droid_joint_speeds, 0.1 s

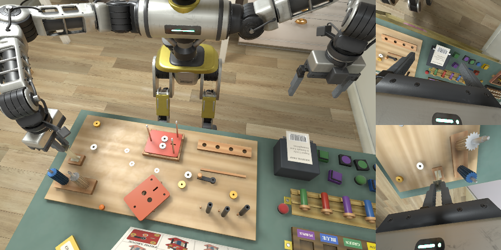R joints 115 59 -117 91 -78 84 -55, 468 -350 127, 0 0 -100, 99 -11 0, 13. L joints 3 118 15 110 123 -95 25, 329 379 271, 0 0 -100, 0 100 0, 110. Torso joints 342. Base. Camera 758 60 742, -53 -4 -84, -7 100 0

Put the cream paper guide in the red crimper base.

[0.00, 0.00, 0.00, 0.00, 0.00, 0.00, 0.00, 1.00, 0.00, 0.00, 0.00, 0.00, 0.00, 0.00, 0.00, 0.00, 0.000, 0.000, 0.000, 0.00]
